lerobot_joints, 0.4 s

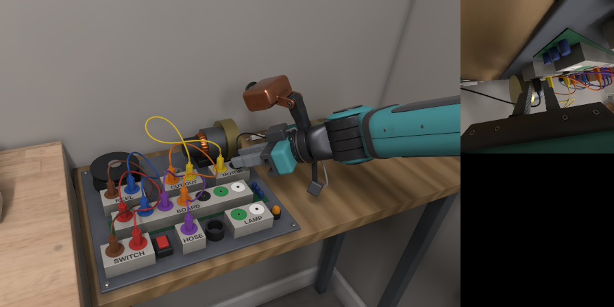R joints -13 -7 131 85 36 -108, 615 260 48, 49 72 -50, -82 57 0, 24. Camera 52 408 461, 80 -18 -57, -18 -98 5
{"j1.pos": -12.8, "j2.pos": -6.9, "j3.pos": 130.9, "j4.pos": 84.8, "j5.pos": 36.2, "j6.pos": -108.2, "grip.pos": 21}

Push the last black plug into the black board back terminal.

{"j1.pos": -11.1, "j2.pos": -8.8, "j3.pos": 130.7, "j4.pos": 80.1, "j5.pos": 38.4, "j6.pos": -105.0, "grip.pos": 21}
